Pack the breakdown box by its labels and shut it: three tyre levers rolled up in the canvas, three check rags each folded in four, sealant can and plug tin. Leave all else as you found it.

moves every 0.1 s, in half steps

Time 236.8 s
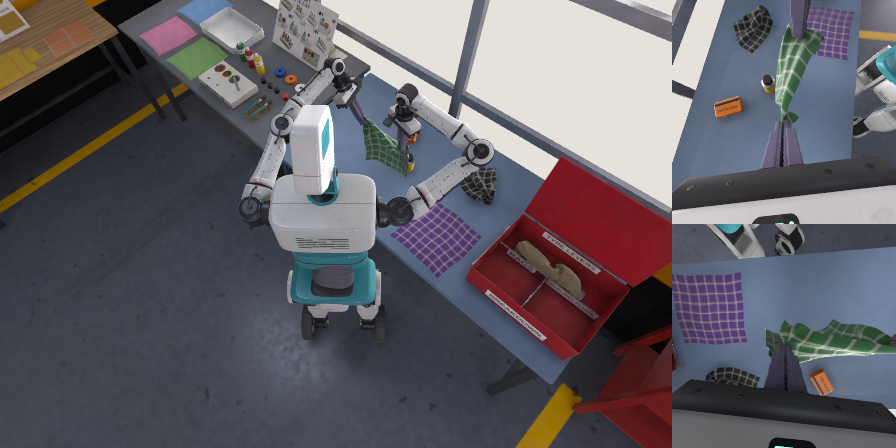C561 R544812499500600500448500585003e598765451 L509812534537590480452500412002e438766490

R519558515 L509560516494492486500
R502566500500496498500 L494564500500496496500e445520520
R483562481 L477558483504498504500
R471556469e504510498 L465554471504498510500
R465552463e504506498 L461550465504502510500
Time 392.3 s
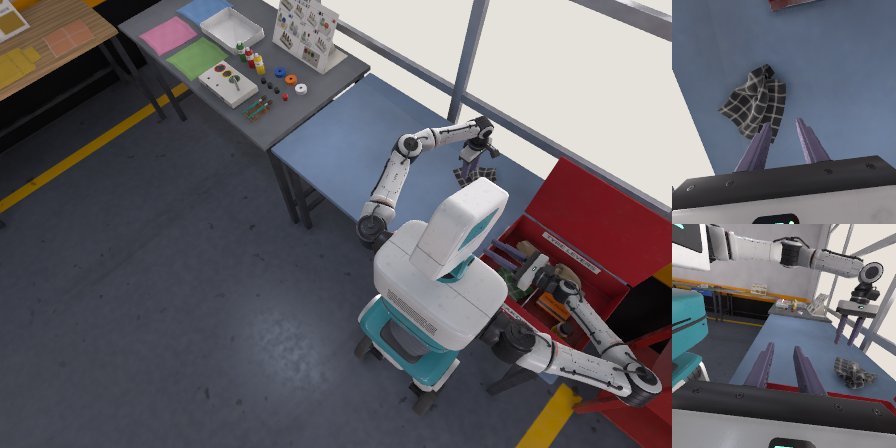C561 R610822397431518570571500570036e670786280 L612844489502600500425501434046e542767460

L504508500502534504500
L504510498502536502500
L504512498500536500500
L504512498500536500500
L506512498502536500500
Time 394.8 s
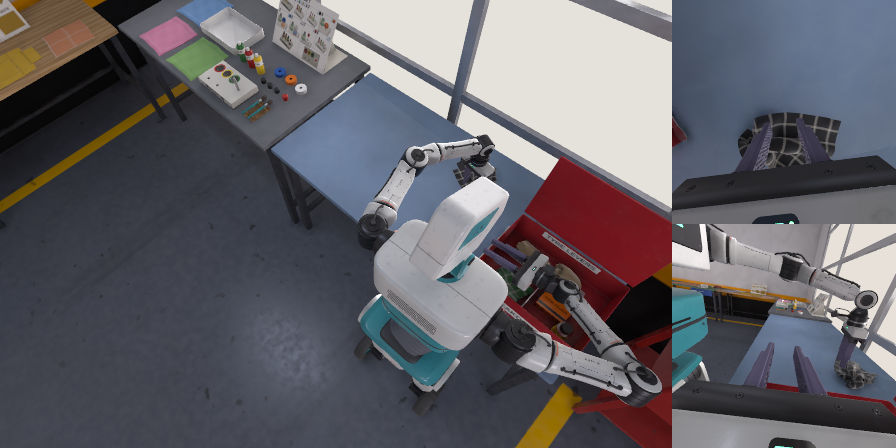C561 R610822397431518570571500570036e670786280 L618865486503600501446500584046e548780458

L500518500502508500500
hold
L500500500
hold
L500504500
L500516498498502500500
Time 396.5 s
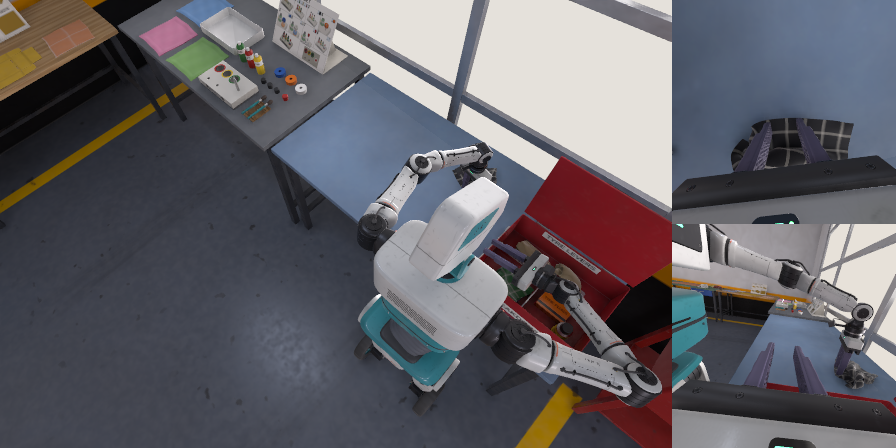C561 R610822397431518570571500570036e670786280 L618875486502600501449500586043e551786455

hold
L498506500
hold
hold
L498506500500500500491
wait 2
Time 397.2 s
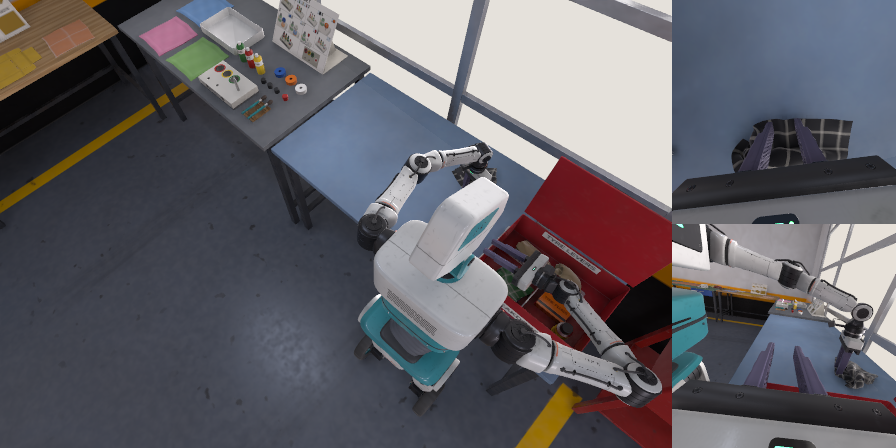C561 R610822397431518570571500570036e670786280 L618875486502600501449500586039e551786455

hold
hold
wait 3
L498506500500500500490
L498506500500500500490
L498506500500500500490
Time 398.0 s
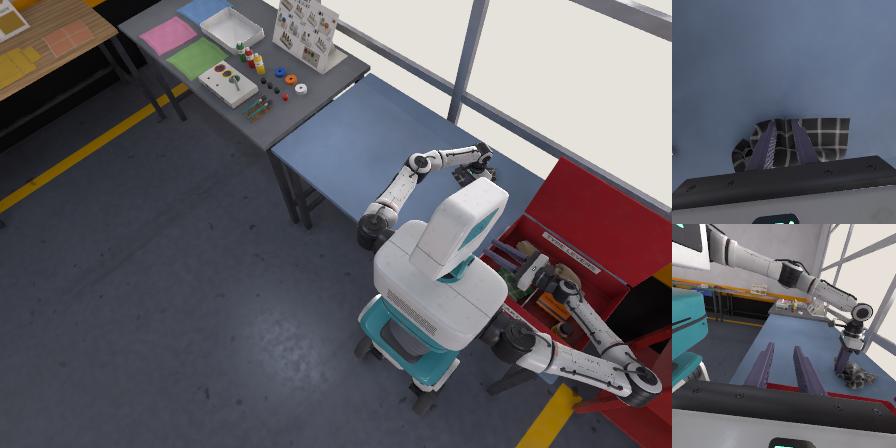C561 R610822397431518570571500570036e670786280 L618875486503600501449500586029e551786455

L498506500500500502490
L498506500500500502490
L498506500500500500495
L498506500500500500495
L498506500500500500495
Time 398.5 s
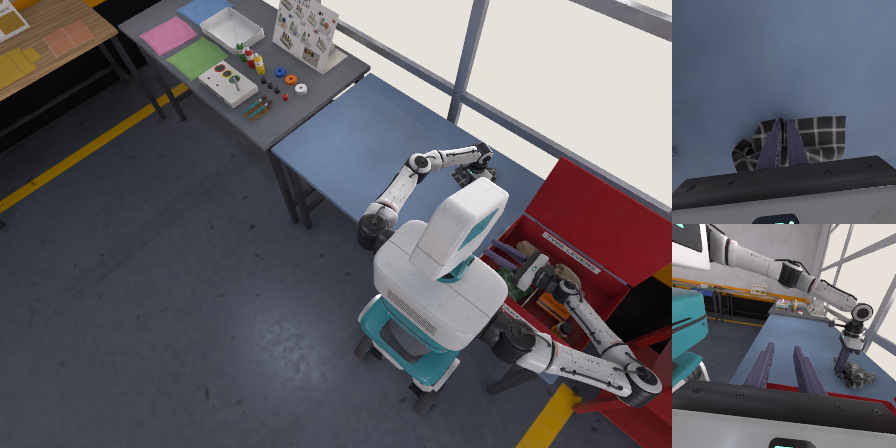C561 R610822397431518570571500570036e670786280 L618875486502600502449500586005e551786455

hold
hold
hold
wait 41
L498490498
L496470496500496500500e488476512
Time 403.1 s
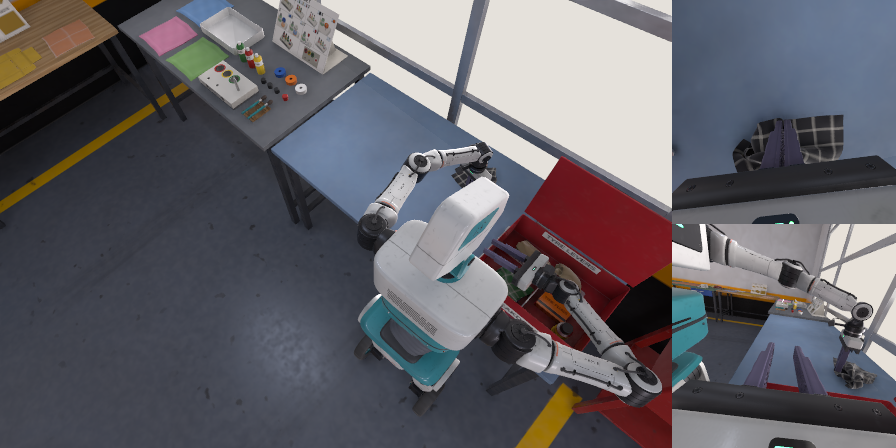C561 R610822397431518570571500570036e670786280 L618873486502600501449500586003e551786456

L496446496500494500500e484462515
L494432494500492500500e478454515
L494426490500490498500
L490428488500488500500
L488428486500484500500
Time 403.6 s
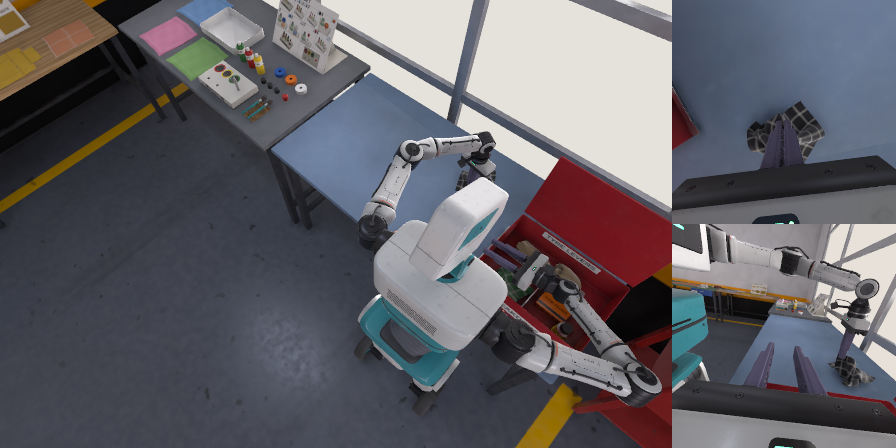C561 R610822397431518570571500570036e670786280 L616854483503600503441500581003e544774460

L487428482500480500500
L485430480500478500500e476458507
L483432479498476500500e478458505
L483434477498476500500e480460503
L483434477500476500500e478460501
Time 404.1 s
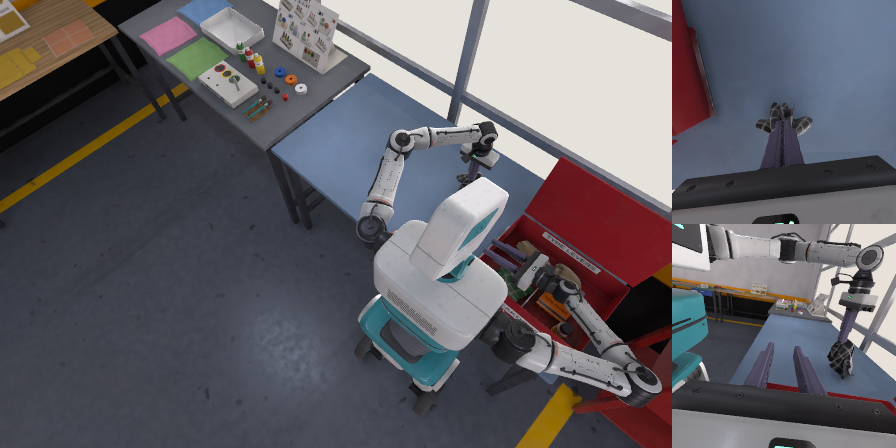C561 R610822397431518570571500570036e670786280 L612835478503600503425500566003e537763462

L483434477500474500500e480462499
L481434477500474500500e480466499
L481434475498474500500e482464497
L481436473498470500500
L481442469498468502500
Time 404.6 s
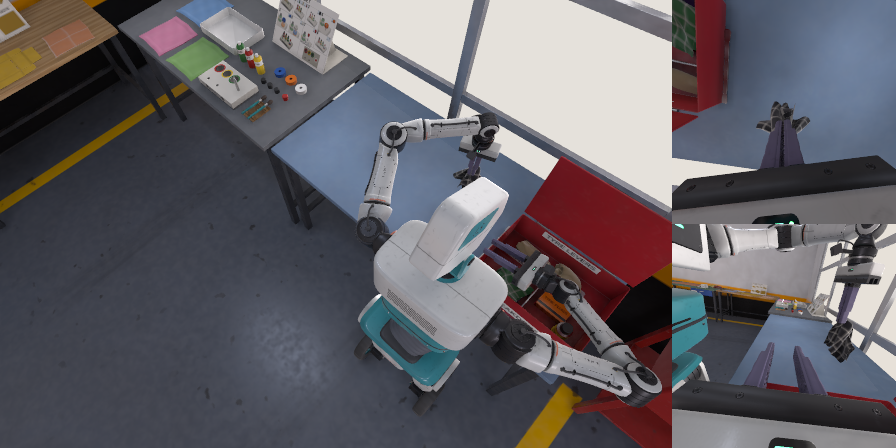C561 R610822397431518570571500570036e670786280 L607817471503600504410500543003e530752461

L479448467498468502500
L479456465498466500500
L479464465496464500500
L479468465496466502500
L479468467496466502500e486472490
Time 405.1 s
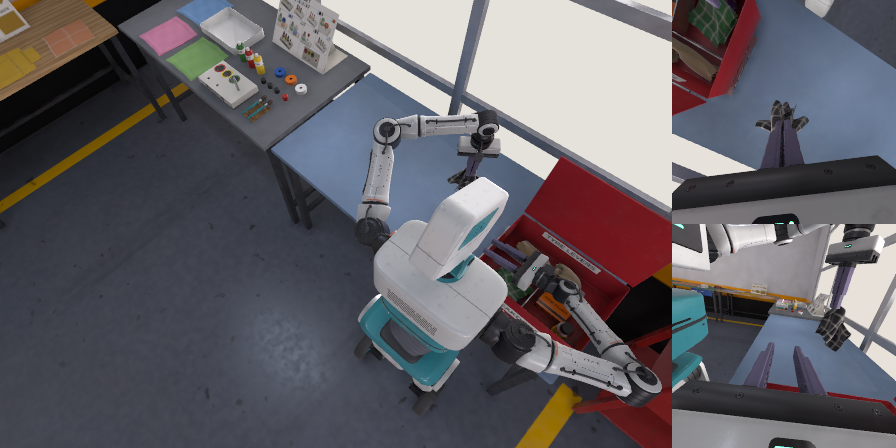C561 R610822397431518570571500570036e670786280 L601806461501600503401500512003e526746460

L479468465496466502500e484474491
L479470465496466500500e484480495
L477476463496466500500
L475482461498464500500
L474490455498464502500
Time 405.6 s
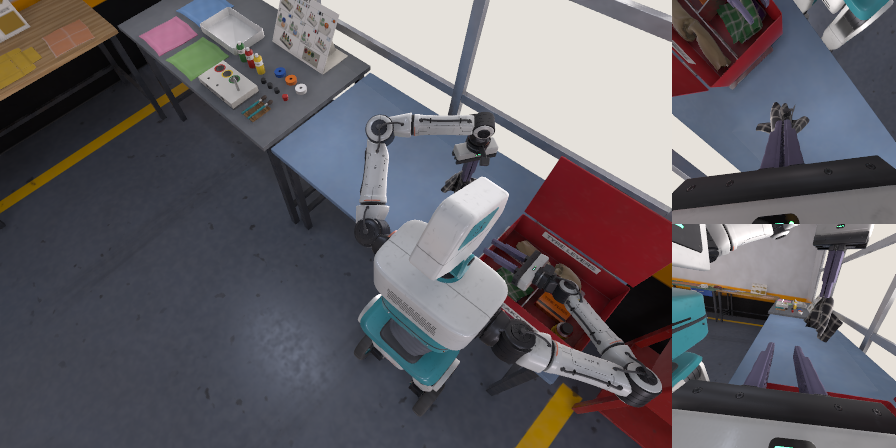C561 R610822397431518570571500570036e670786280 L594799451501600501402501478003e520740458

L472496453498466502500
L472502451498466500500e478486493
L472504451498466500500e478484493
L470504451498466500500e480486493
L472504451500466500500
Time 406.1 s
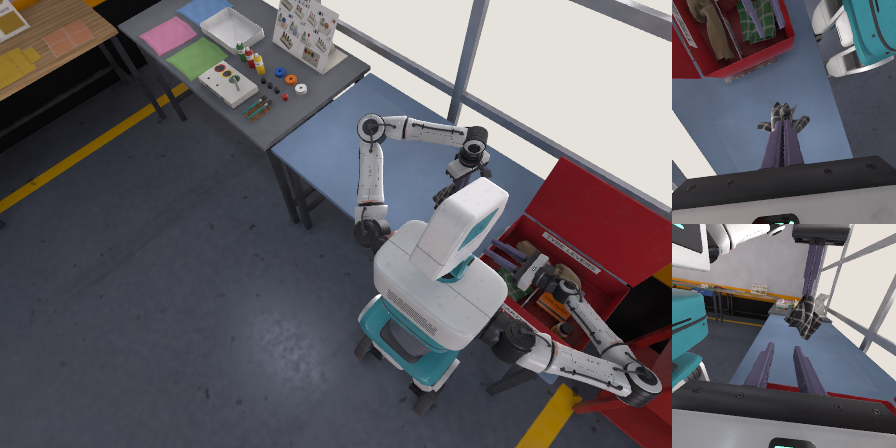C561 R610822397431518570571500570036e670786280 L586800437501600500415501448003e514737457

L472506455500468502500
L477504461498470500500
L481504469498476500500
L485502476498484502500
L494502486498492502500
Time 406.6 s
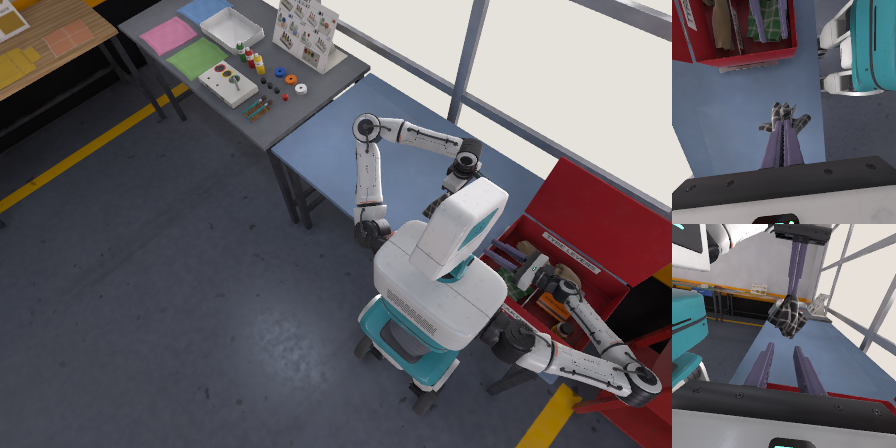C561 R610822397431518570571500570036e670786280 L581801428500600500428500430003e511734455

hold
L500500500
hold
hold
hold
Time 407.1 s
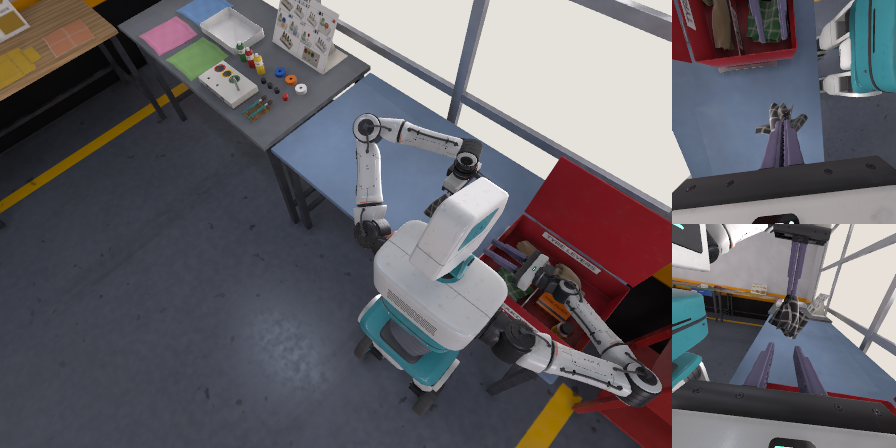C561 R610822397431518570571500570036e670786280 L581801428500600500428499430003e511734455

hold
hold
hold
hold
hold
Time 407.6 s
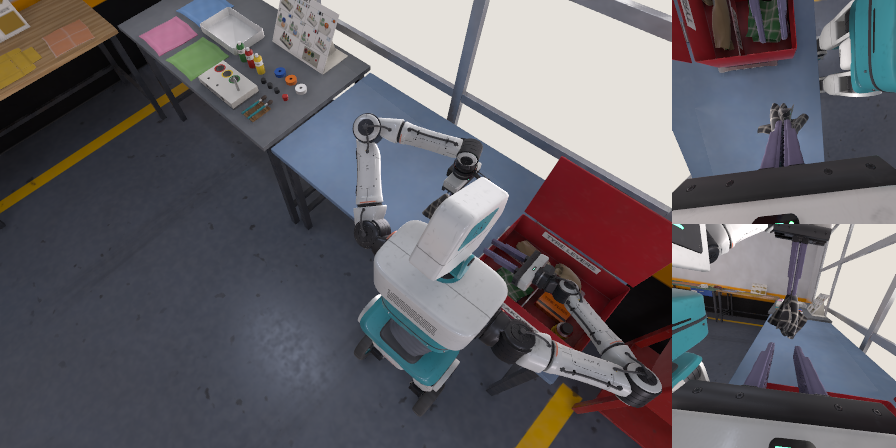C561 R610822397431518570571500570036e670786280 L581801428500600500428499430003e511734455

hold
hold
hold
hold
hold
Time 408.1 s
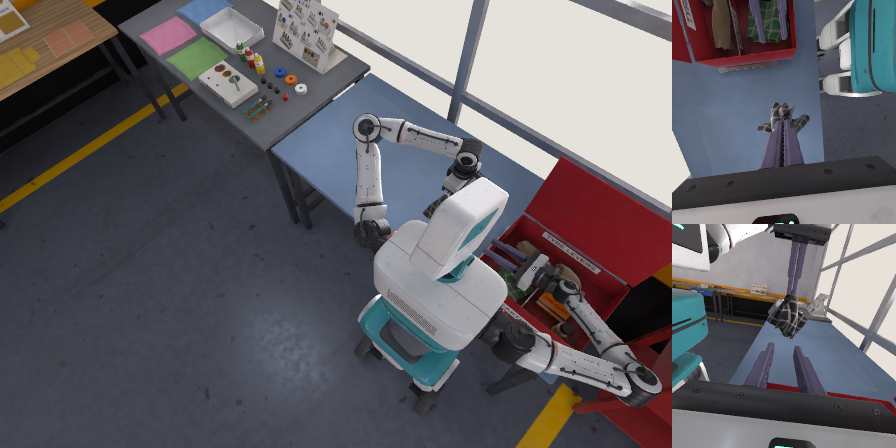C561 R610822397431518570571500570036e670786280 L581801428500600500428499430003e511734455

hold
hold
hold
hold
hold
